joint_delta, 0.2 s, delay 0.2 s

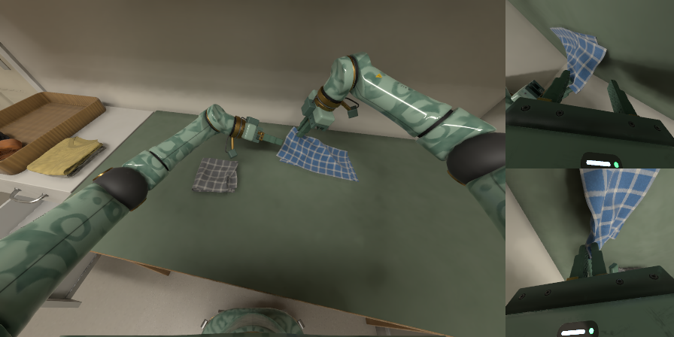R joints 91 32 -70 75 -126 96 97, 652 -160 897, 17 31 -94, -98 -2 -19, 8. L joints 74 9 -57 56 -92 64 -49, 645 -72 867, 9 -90 -44, 80 32 -50, 67. Torso joints 223. Base. Head 0 50. Camera 195 0 1252, 64 0 -77, 0 -100 0

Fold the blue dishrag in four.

R503509497526487502520496 L500506508486519522402500 B500500500
